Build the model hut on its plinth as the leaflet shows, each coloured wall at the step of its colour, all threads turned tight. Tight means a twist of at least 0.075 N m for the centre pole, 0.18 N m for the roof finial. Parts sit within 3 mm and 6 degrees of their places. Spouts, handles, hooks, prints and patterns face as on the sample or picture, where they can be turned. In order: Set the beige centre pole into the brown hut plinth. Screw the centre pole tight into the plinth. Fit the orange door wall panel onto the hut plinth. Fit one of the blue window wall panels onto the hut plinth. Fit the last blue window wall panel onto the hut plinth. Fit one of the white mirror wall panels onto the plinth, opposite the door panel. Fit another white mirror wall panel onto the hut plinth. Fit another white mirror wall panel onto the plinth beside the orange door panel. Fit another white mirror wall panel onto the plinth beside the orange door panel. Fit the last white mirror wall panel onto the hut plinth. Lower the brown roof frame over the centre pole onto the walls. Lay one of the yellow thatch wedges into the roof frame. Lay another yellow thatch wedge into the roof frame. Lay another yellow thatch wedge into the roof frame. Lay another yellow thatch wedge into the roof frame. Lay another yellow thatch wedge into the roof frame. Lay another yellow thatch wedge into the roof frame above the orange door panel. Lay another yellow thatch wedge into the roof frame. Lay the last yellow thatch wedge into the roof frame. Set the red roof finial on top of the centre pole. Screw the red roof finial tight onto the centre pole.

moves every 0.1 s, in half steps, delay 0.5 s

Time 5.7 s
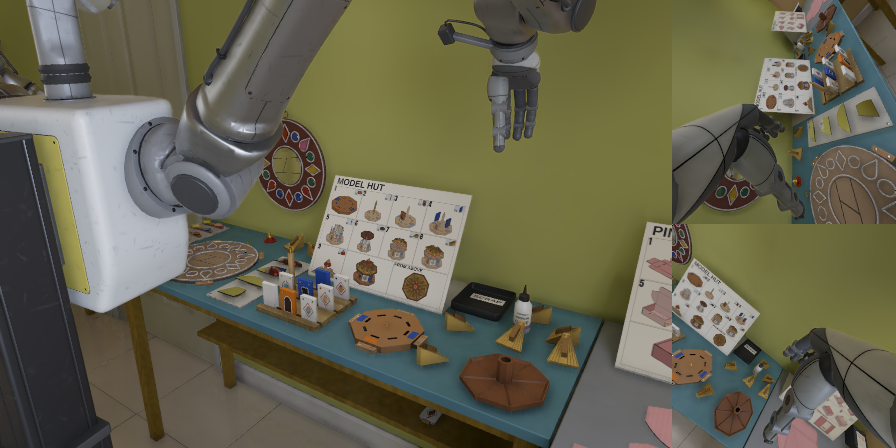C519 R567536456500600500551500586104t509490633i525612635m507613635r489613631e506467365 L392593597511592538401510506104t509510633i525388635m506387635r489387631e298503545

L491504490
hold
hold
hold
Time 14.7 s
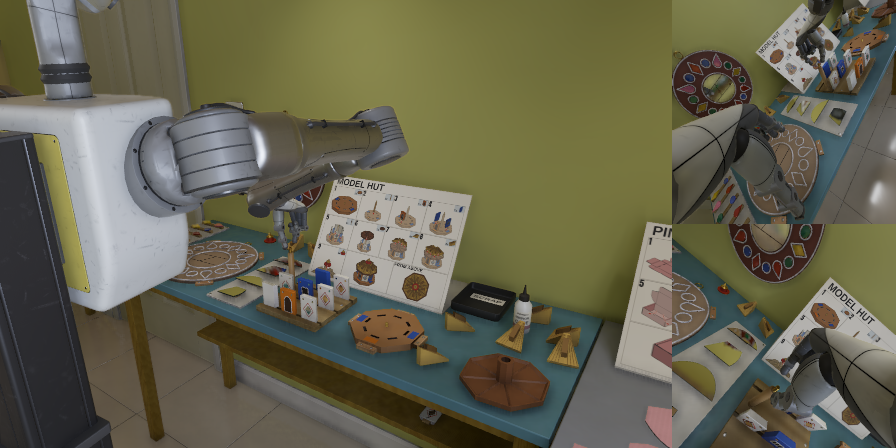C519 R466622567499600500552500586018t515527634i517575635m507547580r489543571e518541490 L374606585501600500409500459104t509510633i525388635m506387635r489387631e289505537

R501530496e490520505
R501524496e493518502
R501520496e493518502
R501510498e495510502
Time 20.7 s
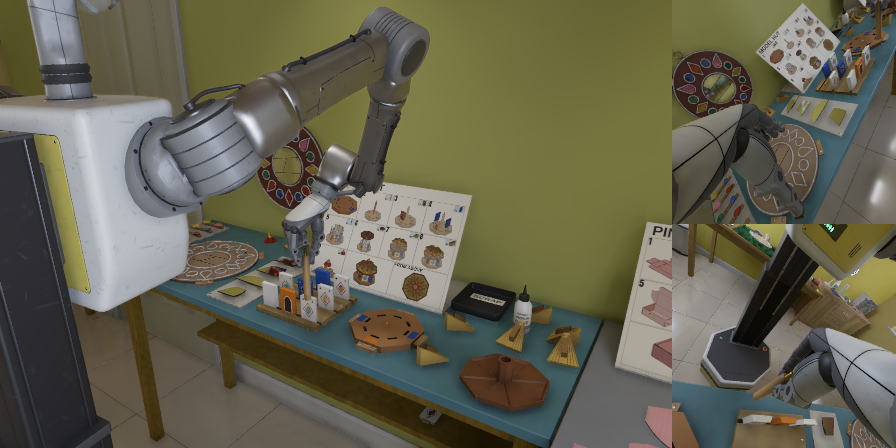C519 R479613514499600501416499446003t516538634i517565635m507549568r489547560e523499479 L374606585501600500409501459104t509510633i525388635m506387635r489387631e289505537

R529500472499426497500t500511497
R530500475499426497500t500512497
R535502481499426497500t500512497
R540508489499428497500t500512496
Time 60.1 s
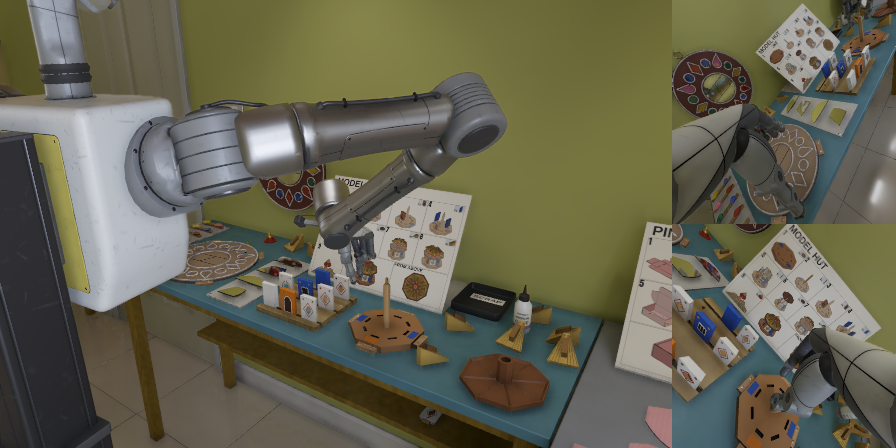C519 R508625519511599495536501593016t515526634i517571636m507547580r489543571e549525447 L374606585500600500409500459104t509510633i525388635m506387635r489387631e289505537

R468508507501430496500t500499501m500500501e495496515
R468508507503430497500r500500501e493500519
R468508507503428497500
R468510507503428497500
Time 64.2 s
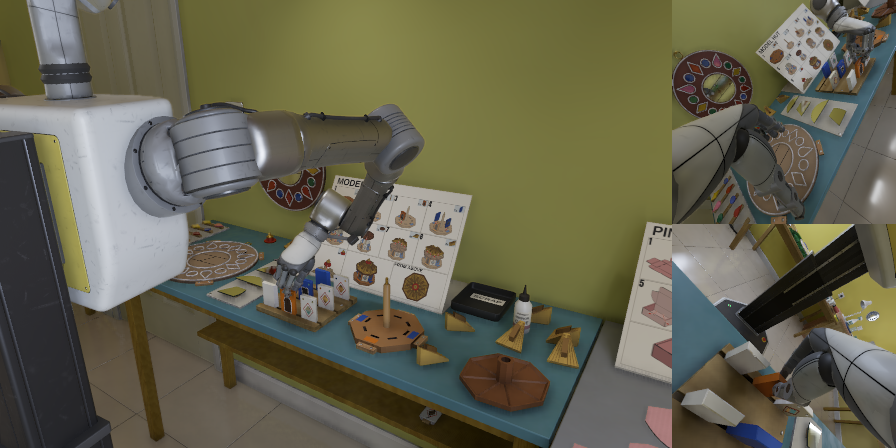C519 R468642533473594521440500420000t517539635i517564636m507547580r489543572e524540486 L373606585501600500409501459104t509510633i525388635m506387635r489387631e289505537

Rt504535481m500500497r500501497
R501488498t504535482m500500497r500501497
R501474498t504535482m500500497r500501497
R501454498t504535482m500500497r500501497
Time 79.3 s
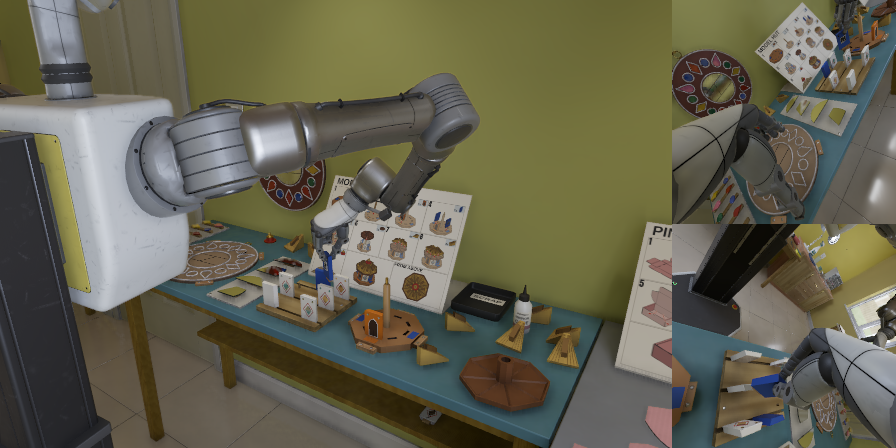C519 R493620536492594533403501476000t517539634i518559635m507548568r489546560e542526462 L374606585500600500409500459104t509510633i525388635m506387635r489387631e289504537

R540552466502556501500t504536482
R530554475500542500500t504536482
R516546486500524500500t504536482
R506530496503510499500t504536482
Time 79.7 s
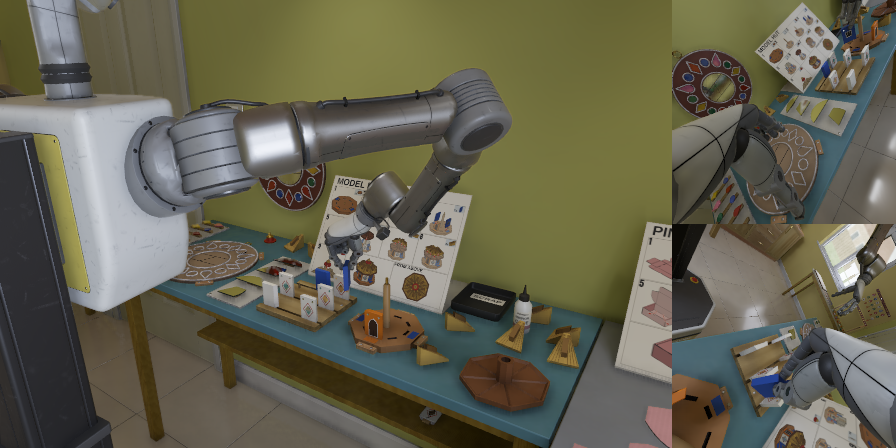C519 R503624527509594533403501525000t517539634i518559635m507548568r489546560e549524445 L373606585500600500409500459104t509510633i525388635m506387635r489387631e289504537

Rt504536482
R499500497t504536482
Rt504536482
Rt504536482
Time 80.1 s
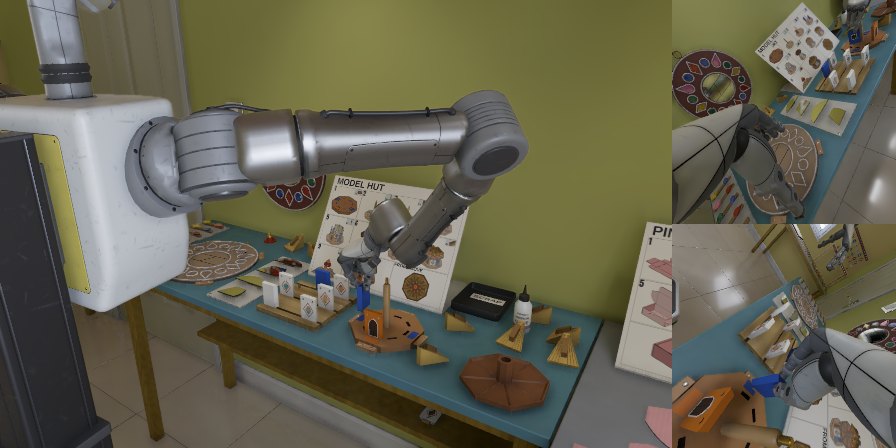C519 R512635521520594527419500558000t517539634i518559635m507548568r489546560e552531434 L374606585500600500409500459104t509510633i525388635m506387635r489387631e289504537

Rt504536482
Rt504536482
R498498499t504536482
Rt504536482
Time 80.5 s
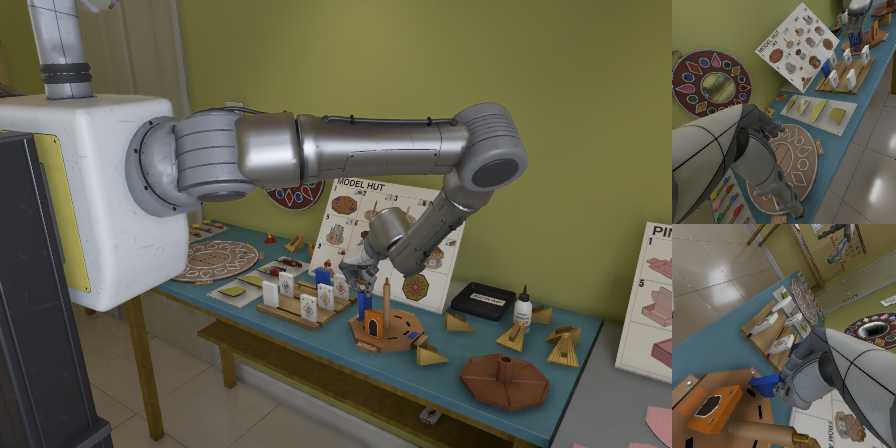C519 R512638521521594528420500560000t517539634i518559635m507548568r489546560e553535433 L374606585500600500409500459104t509510633i525388635m506387635r489387631e289504537

Rt504536482
Rt504536482
Rt504536482
Rt504536482
R502498494500502500500t504536482
R506498489501504503500t504536482
R508498490t504536482
R508498490502502501500t504536482
R505500493t504536482
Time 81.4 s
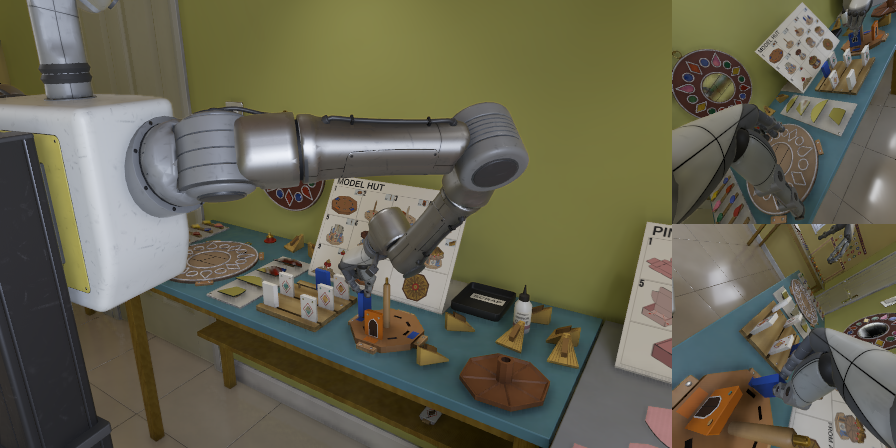C519 R512638521521594528420500560000t517539634i518559635m507548568r489546560e553535433 L374606585500600500409500459104t509510633i525388635m506387635r489387631e289504537

R499504496t504536482
R498506499t504536482
R500506500t504536482
R501506498t504536482
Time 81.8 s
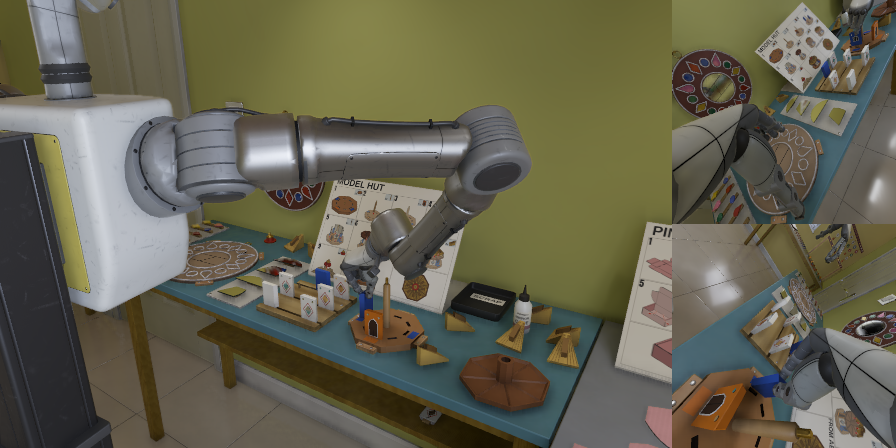C519 R513637520520594528421499562000t517539634i518559635m507548568r489546560e553536431 L374606585500600500409500459104t509510633i525388635m506387635r489387631e289504537

R499506497t504536482
R499506497t504536482
R499506497t504536482
Rt504536482
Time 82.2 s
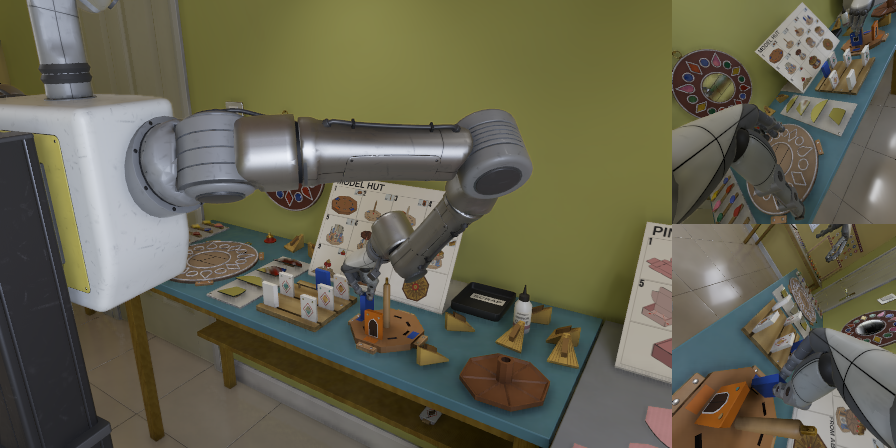C519 R513639519520594528421499562000t517539634i518559635m507548568r489546560e553537430 L374606585500600500409500459104t509510633i525388635m506387635r489387631e289504537

Rt504536482
Rt504536482
Rt504536482
Rt504536482
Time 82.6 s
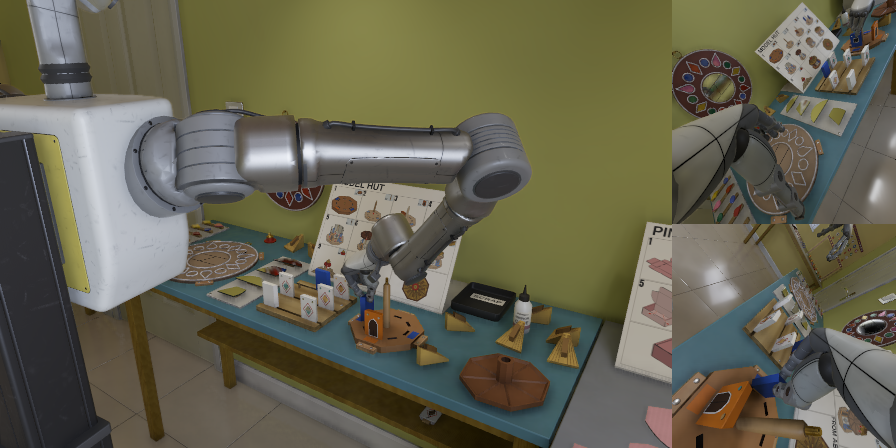C519 R513640519520594528421499562000t517539634i518559635m507548568r489546560e553538430 L374606585500600500409500459104t509510633i525388635m506387635r489387631e289504537

R503506499t503536482
R503512499t503536482
R501516498t503536482
R501518498t503536482
R503520499t503535482
R503520499t503535482
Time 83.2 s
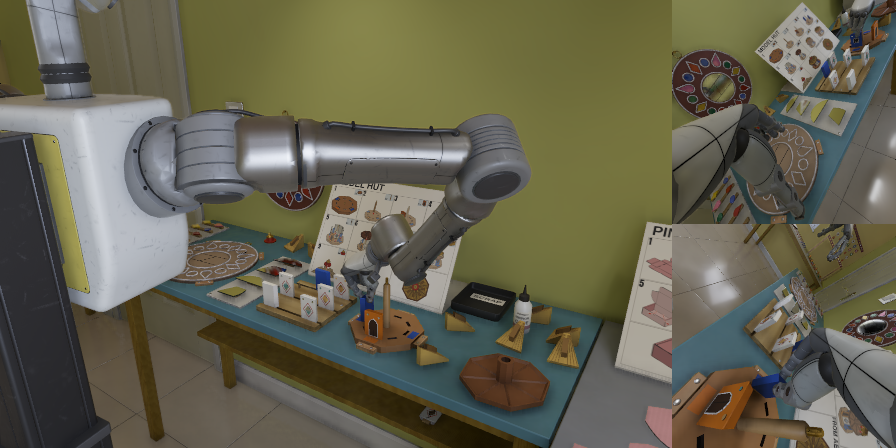C519 R513640519520594528421499562000t517539634i518559635m507548568r489546560e553539430 L374606585500600500409500459104t509510633i525388635m506387635r489387631e289504538

R501522496t504535482
R501524496t504535483
R503526497t504535483
R503524497t504535483
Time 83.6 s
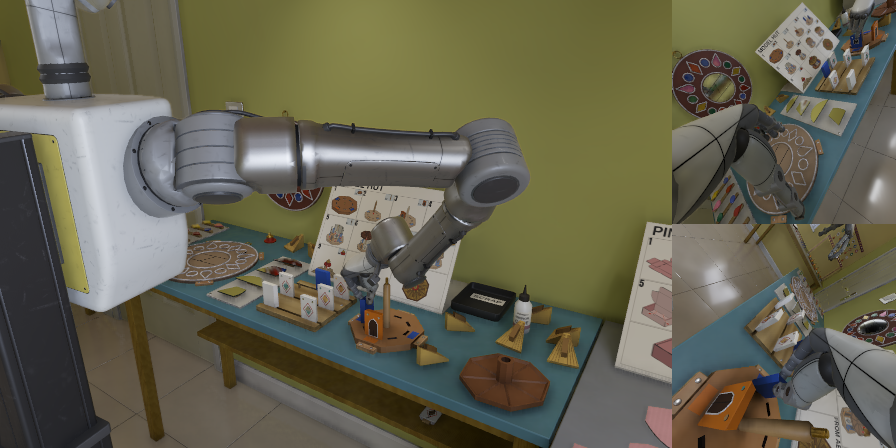C519 R513642519521594528421499562000t517539633i518559635m507548568r489546560e553541430 L373606585500600500409500459104t509510633i525388635m506387635r489387631e289504538

R503518497t504535483
R503514497t504535483
R501510496t504535483
R501508496t504535483
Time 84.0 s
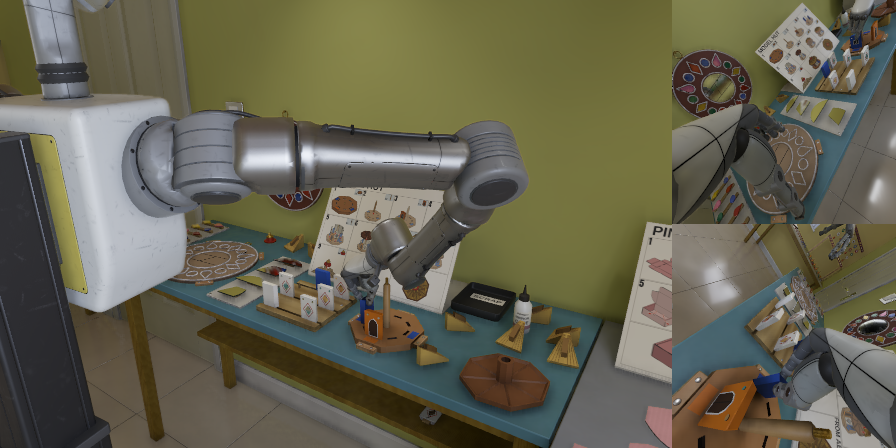C519 R513642520521593529421498562000t517539633i518559635m507548568r489546560e553542430 L373606585500600500409500459104t509510633i525388635m506387635r489387631e289504538

Rt504535483
Rt504535483
Rt504535483
Rt504535483
Rt503527488i505472486
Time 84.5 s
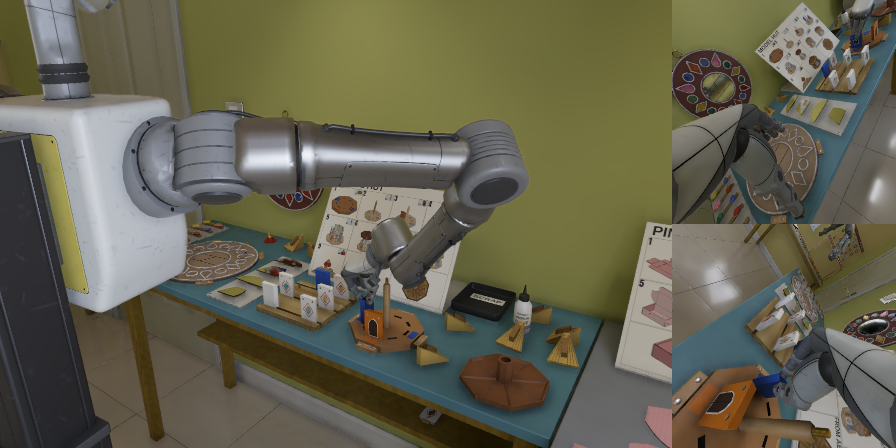C519 R513642520521594528421499562000t517539633i518559635m507548568r489546560e553541430 L373606585500600500409500459104t509510633i525388635m506387635r489387631e290504538

Rt501510497i502490496
Rt500499500i499500500
Ri499500500
Ri500501500
Rt500500499
Rt500498499i500502499
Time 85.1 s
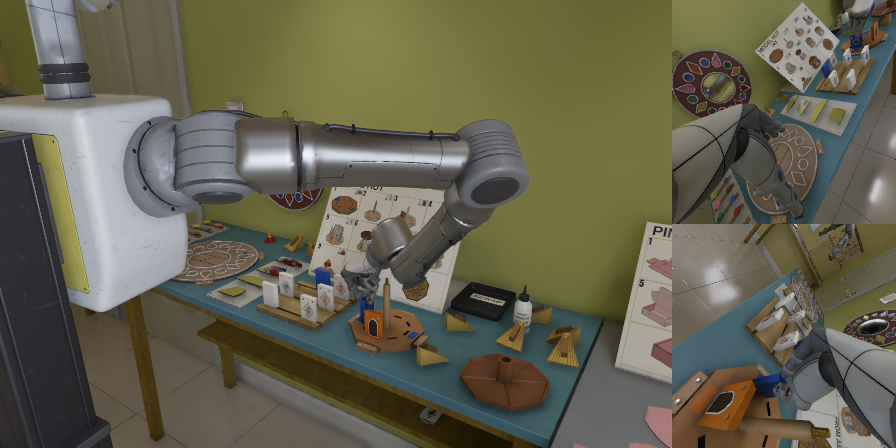C519 R513642520521594528421498562000t517539633i518560635m507548568r489546560e553541430 L373606585500600500409500459104t509510633i525388635m506387635r489387631e289504538

Rt499493500i499508499m500500502r500499503
Rt499493501i499510499m500497505r500499506
Rt499496501i499506500m500499507r500499506
Rt500500501m500500504r500499506
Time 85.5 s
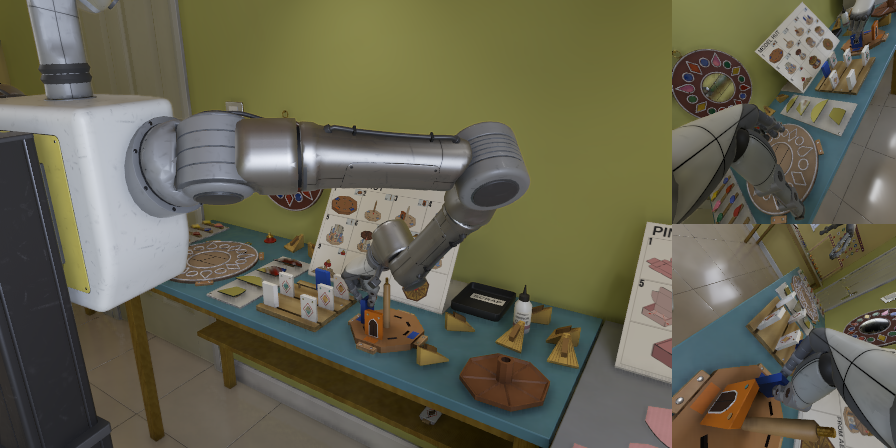C519 R514643519520594528421499562002t516537633i517562636m507548568r489546560e553542430 L374606585500600500409500459104t509510633i525388635m506387635r489387631e289504538

Ri500499501m500500502r500499505
Rm499500502r500499504
Rr500499502
R501496498m500500502
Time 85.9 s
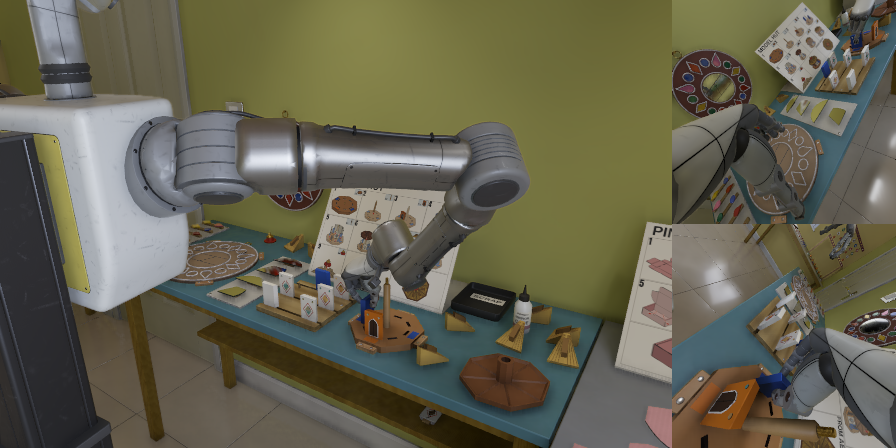C519 R513643519520594528421499562012t515531633i517570634m507546572r489545565e553542430 L374606585500600500409500459104t509510633i525388635m506387635r489387631e289504537

R501482498m500500502
R499464497m500500502
R499442497m500500502
R497430503500504500500m500500502
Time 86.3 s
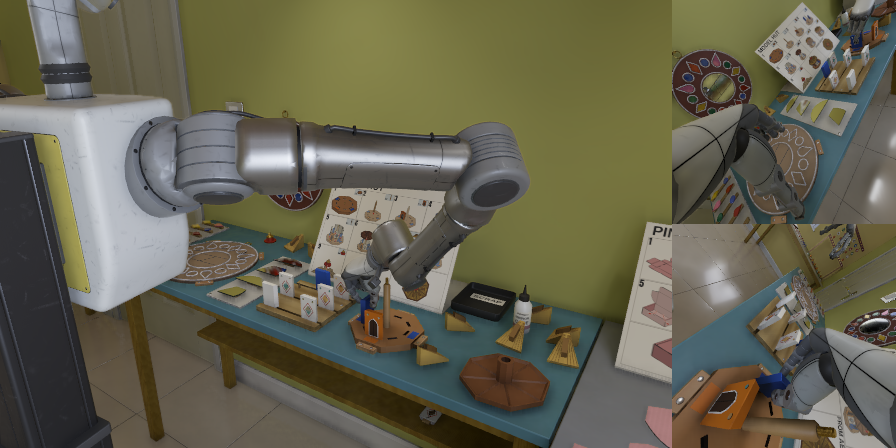C519 R513643519520594528421499562011t515531634i517571636m507546575r489544570e553542430 L374606585500600500409500459104t509510633i525388635m506387635r489387631e289504537

R482442526500524500500m500501502
R468462548500548500500
R458486564498562499500
R454504568498566499500e464504619
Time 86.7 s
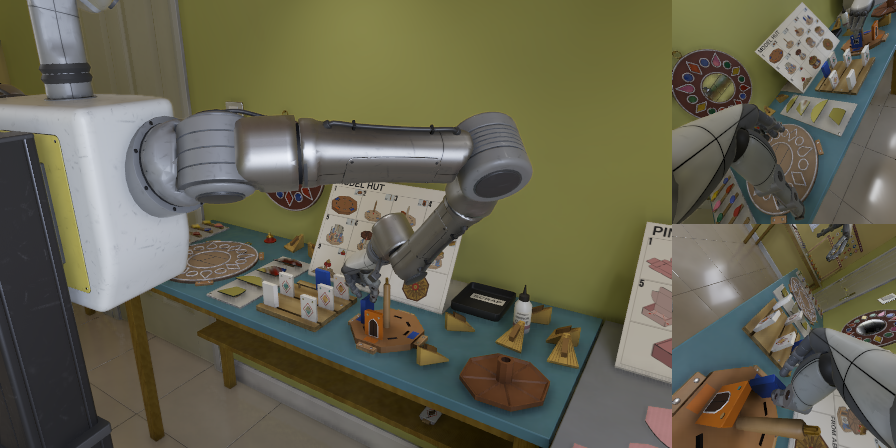C519 R514639519520594528422499562011t515531634i517570636m507546578r489543571e553538430 L374606585500600500409500459104t509510633i525388635m506387635r489387631e289504537

R453512570500568500500e453520624
R454514568501570498500e447526623
R454514568501570498500e433534622
R453514570501570498500e424538617
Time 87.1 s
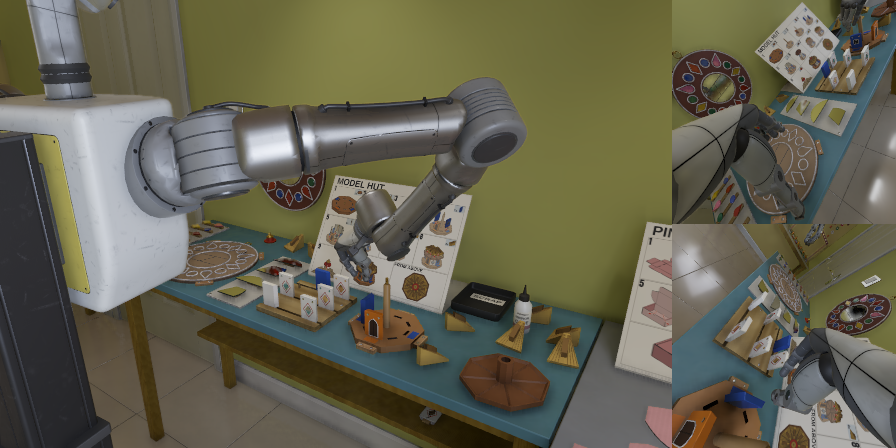C519 R509627526526594522438498579011t515531634i517570636m507547580r489543571e552527436 L374606585500600500409500459104t509510633i525388635m506387635r489387631e289504537

R453514570501570498500e416540608
R456514569501568498500e408542601
R457514565500564500500e406542590
R463514557500558500500e413544571 L501498496
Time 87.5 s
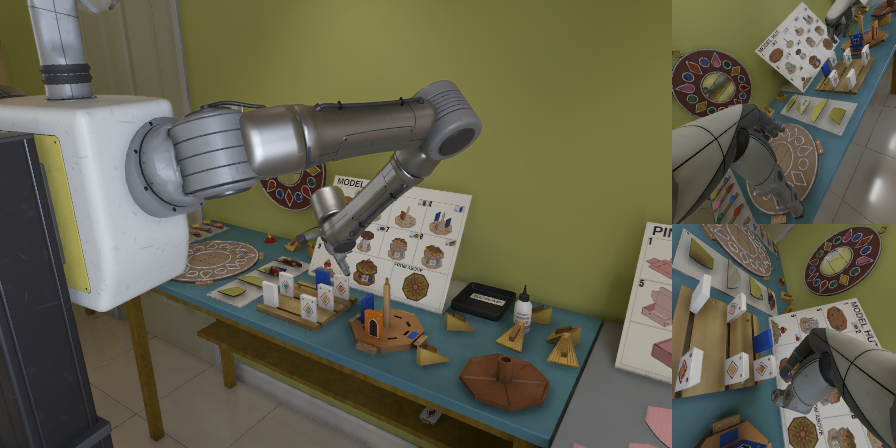C519 R501630539532594508478500598011t515531634i517570636m507547580r489543571e543529461 L373606585500600500409500459104t509510633i525388635m506387635r489387631e289504537

R471510540501544498500e429536551
R480508525501528498500e451526531
R490506511502514501500e472514518
Re489508507
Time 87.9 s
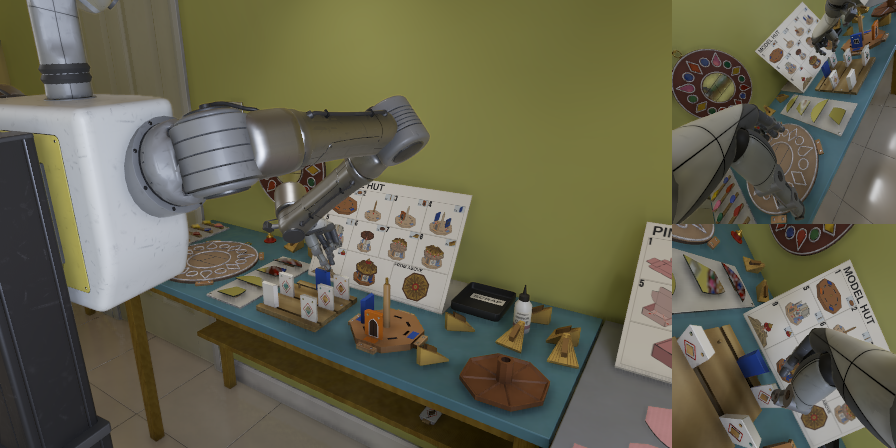C519 R491633555531594488535500594011t515531634i517570636m507547580r489543571e526536484 L373606585500600500409500459104t509510633i525388635m506387635r489387631e289504537

R501498498
hold
hold
hold
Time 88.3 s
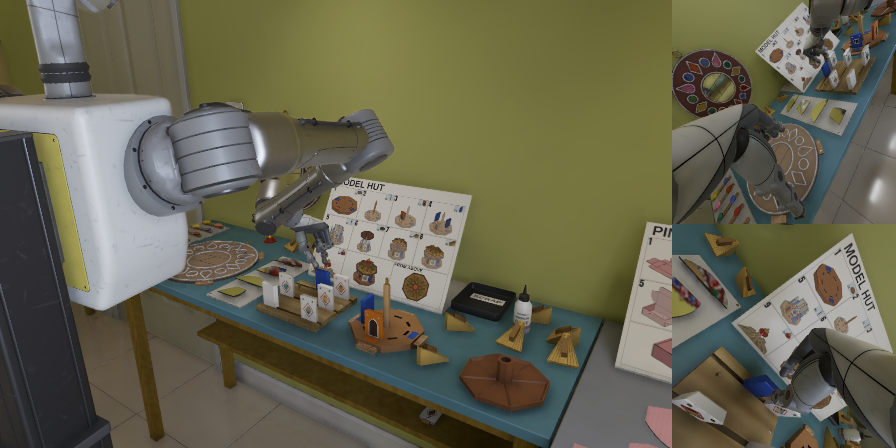C519 R485636563527594479560501580011t515531634i517570636m507547580r489543571e511543495 L373606585500600500409500459104t509510633i525388635m506387635r489387631e289504537

R501512496
R502526494
R499528496
R499522497
R501512498
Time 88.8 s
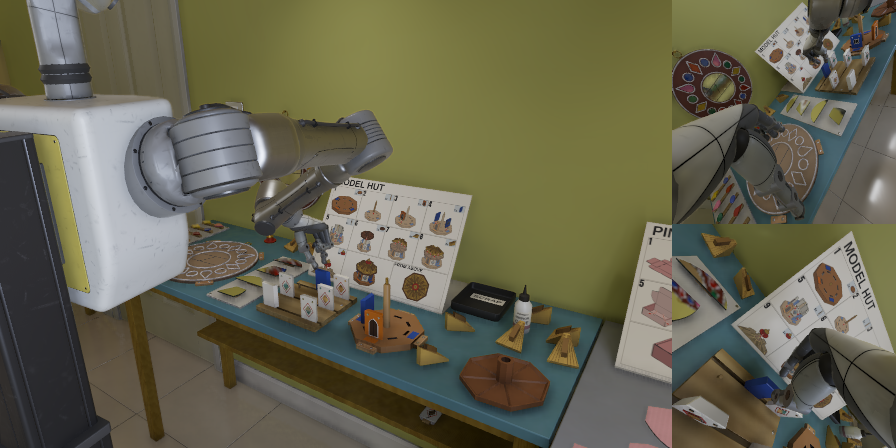C519 R485636563526594480560501580011t515531634i517570636m507547580r489543571e510543495 L373606585500600500409500459104t509510633i525388635m506387635r489387631e289504537

hold
R501498496
hold
hold
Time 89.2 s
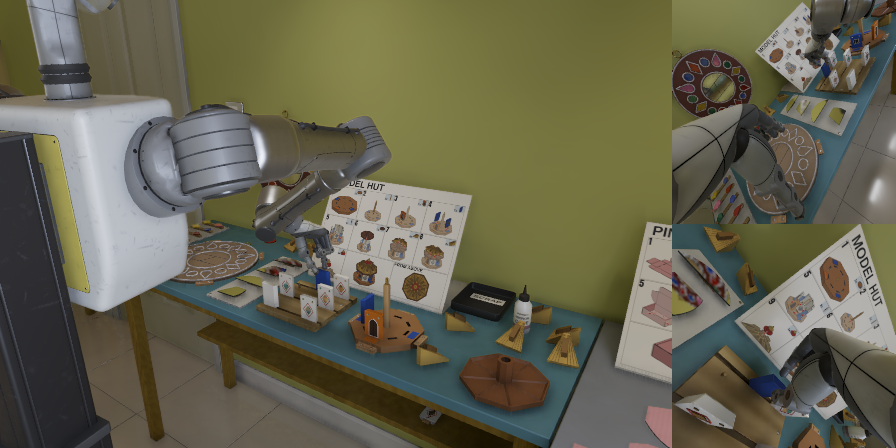C519 R485640563526594479560501580011t515531634i517570636m507547580r489543571e510547495 L373606585500600500409500459104t509510633i525388635m506387635r489387631e289504537

hold
R501498496
hold
hold
hold
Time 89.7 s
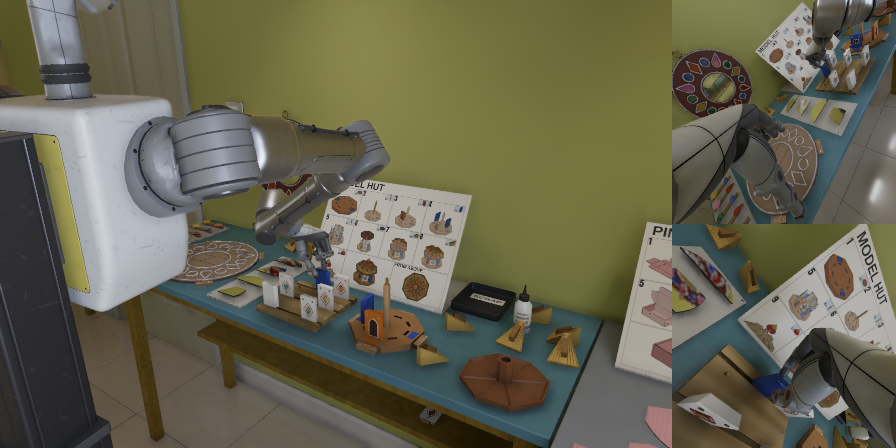C519 R485642563526594480560500580011t515531634i517570636m507547580r489543571e509548495 L373606585500600500409500459104t509510633i525388635m506387635r489387631e289504537

Rt501503500i500496500
Rt501505500i500495500
Ri500494500
Rt501504500i501494500
Rt501504500i501494500
Rt501504500i501494500
Rt500506498i501493497
Rt502520492i504479490m500500497r500500498
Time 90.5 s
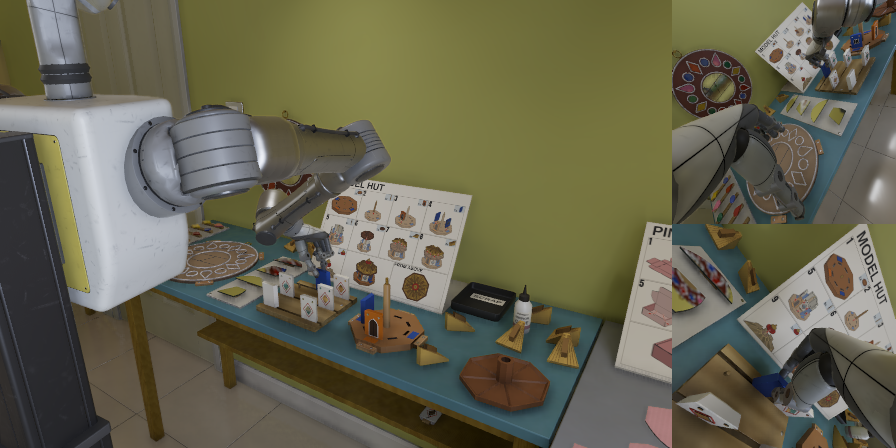C519 R485642563526594480560500580006t516535634i517566636m507547580r489543571e510548495 L373606585500600500409500459104t509510633i525388635m506387635r489387631e289504537

Rt504533484i506468482r500500497
Rt504536482i505464479m500500496r500500497
Rt504535482m500500497r500500497
Rt504535482m500500497r500500497
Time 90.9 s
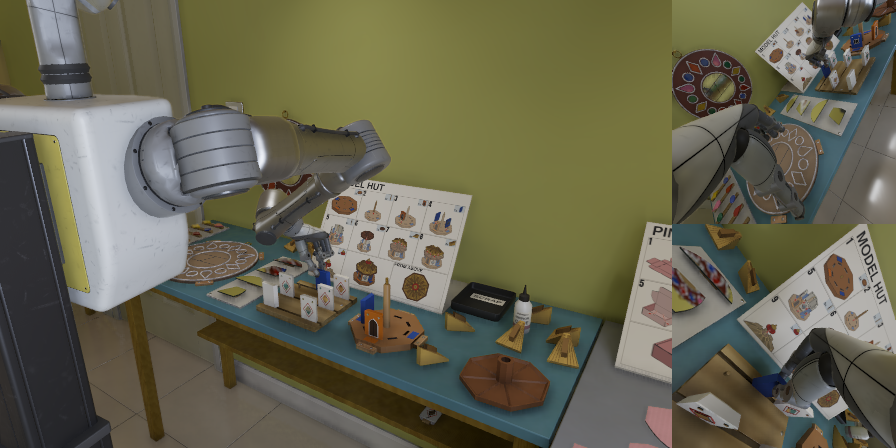C519 R485642563526594480560500580001t516537635i517561637m507547580r489543571e510548495 L373606585500600500409500459104t509510633i525388635m506387635r489387631e289504537

Rt505535482m500500497r500500497
Rt504535482m500500497r500501497
R503488497t504535482m500500497r500501497
R501472496t504535482m500500497r500501497
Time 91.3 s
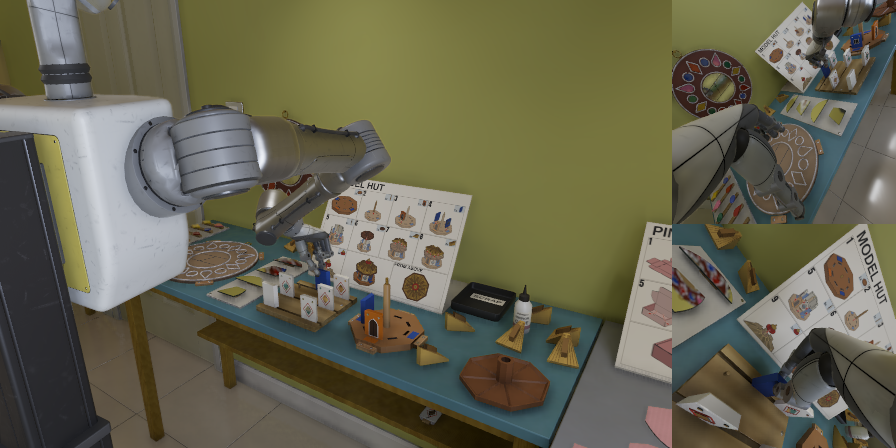C519 R485642563526594480560500580000t517540634i518560635m507547576r489543568e510548495 L373606585500600500409500459104t509510633i525388635m506387635r489387631e289504537

R501450498t504535482m500500497e506466502
R499430497t504535482m500500497r500501498e508452503
R505418493500504500500t504535482m500501498e514446497
R514412486500510500500t504535482r500502499e517444493
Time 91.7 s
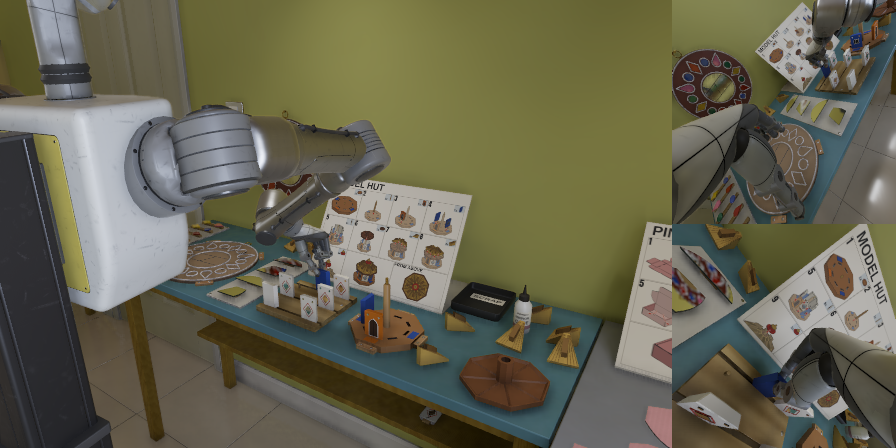C519 R485642563526594480560501580000t517540633i518560635m507548572r489544564e510548495 L373606585500600500409500459104t509510633i525388635m506387635r489387631e289504537

R533418467500526500500t504535482m500501499e524446485
R556436439498546499500t504535482
R575452423498560499500t504535482
R582462415498566499500t504535482
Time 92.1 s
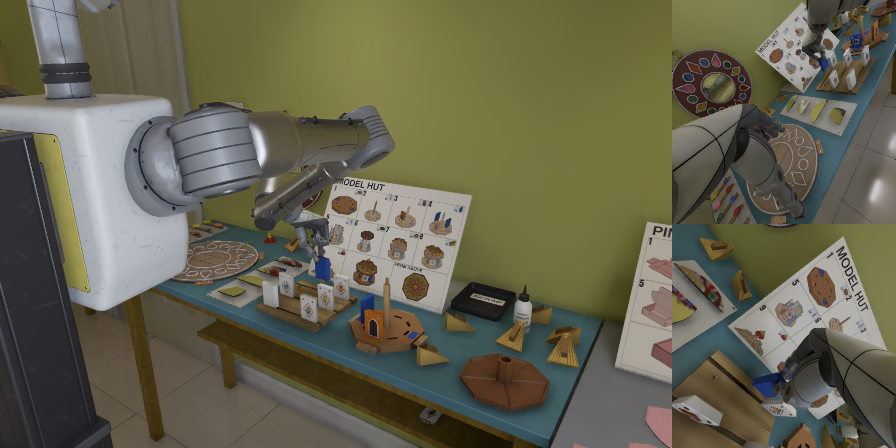C519 R485630563526594480560500580000t517540633i518560635m507548569r489545561e512541495 L373606585500600500409500459104t509510633i525388635m506387635r489387631e289504537

R584466413498568499500t504535482e543478458
R584466413496568499500t504535482e536454460
R582466413496568499500t504535482e526436465
R583466411498568499500t504535482e528438457
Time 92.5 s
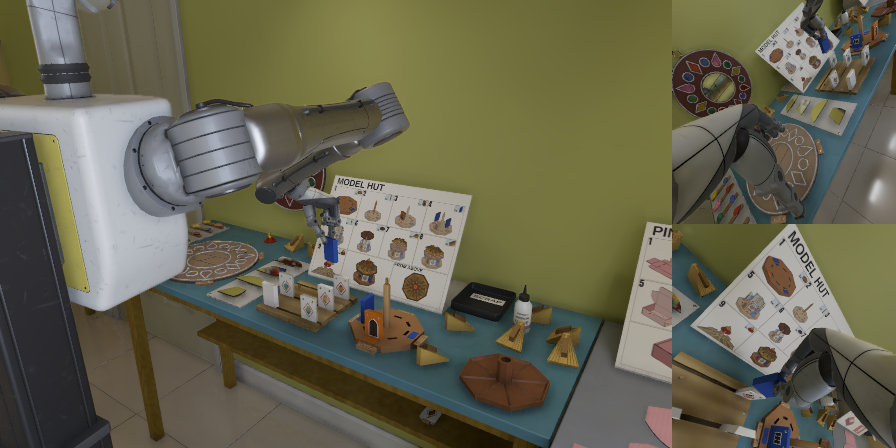C519 R494615554521594475578500563000t517540633i518560635m507549568r489547560e518530491 L373606585500600500409500459104t509510633i525388635m506387635r489387631e289504537

R585472412498568499500t504535482e530452451
R586480410497568501500t504535482e529460449
R582506415497564501500t504535482e530488453
R569548427498556499500t504535482e527526467
